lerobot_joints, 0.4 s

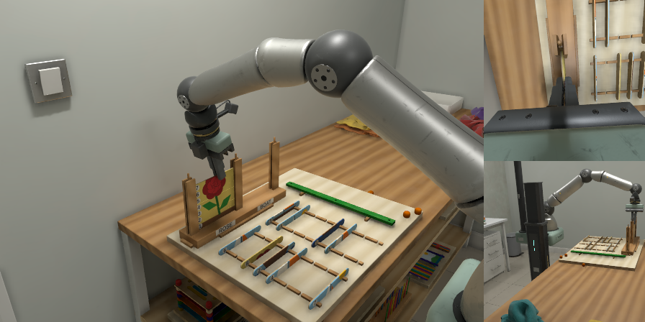R joints 69 48 -22 67 0 68 -86, 78 -639 169, -28 0 -96, -2 100 0, 3. Torso joints 487. Base. Camera 667 26 593, -65 -64 -40, -70 72 -2
{"j1.pos": 69.2, "j2.pos": 48.1, "j3.pos": -22.3, "j4.pos": 67.1, "j5.pos": 0.5, "j6.pos": 68.5, "j7.pos": -85.9, "grip.pos": 3, "t1.pos": 486.7, "forward.pos": 0.0, "left.pos": 0.0, "turn_left.pos": 0.0}

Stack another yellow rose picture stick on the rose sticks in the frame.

{"j1.pos": 69.2, "j2.pos": 48.0, "j3.pos": -22.3, "j4.pos": 67.1, "j5.pos": 0.5, "j6.pos": 68.5, "j7.pos": -85.9, "grip.pos": 18, "t1.pos": 486.7, "forward.pos": -0.1, "left.pos": 0.0, "turn_left.pos": 0.0}
